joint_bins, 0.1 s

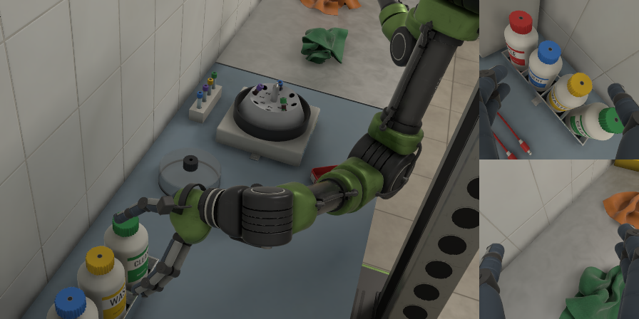R joints 58 -3 113 56 -70 57, 453 -604 257, 60 -60 -54, -72 -69 -4, 126, tips 0 -75 146, 12 74 147, -12 74 147. L joints 64 4 107 64 -83 63, 447 622 257, 65 42 -64, 66 -72 20, 116, tips 0 67 146, 12 -66 147, -12 -66 147. Torso joints 727. Base. Camera 173 1145 973, 18 -74 -65, -94 -32 11

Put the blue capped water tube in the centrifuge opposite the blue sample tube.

128 128 128 128 128 128 255 128 128 128 128 128 128 128 128 128 123 124 135 125 123 128 196 128 124 128 128 132 128 128 132 128 128 128 128 128
